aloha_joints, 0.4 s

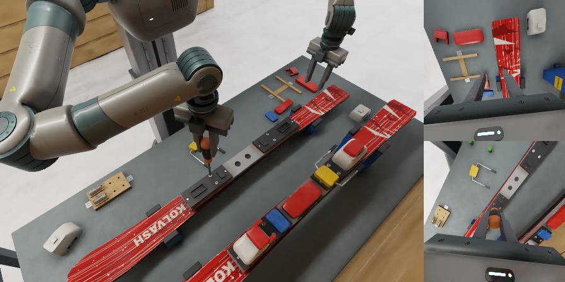R joints 74 39 -75 117 81 -100 138, 530 -167 262, 0 0 -100, 89 46 0, 29. L joints 82 68 -106 115 77 -71 -40, 489 403 144, 0 0 -100, 100 0 0, 50. Torso joints 892. Base. Camera 833 -361 801, -48 33 -81, 62 78 -4
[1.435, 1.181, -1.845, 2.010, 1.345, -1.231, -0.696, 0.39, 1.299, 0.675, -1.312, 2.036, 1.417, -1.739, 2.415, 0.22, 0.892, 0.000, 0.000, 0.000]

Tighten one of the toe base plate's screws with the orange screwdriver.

[1.436, 1.183, -1.845, 2.013, 1.345, -1.232, -0.695, 0.39, 1.331, 0.679, -1.336, 2.048, 1.431, -1.727, 2.009, 0.00, 0.892, 0.000, 0.000, 0.000]
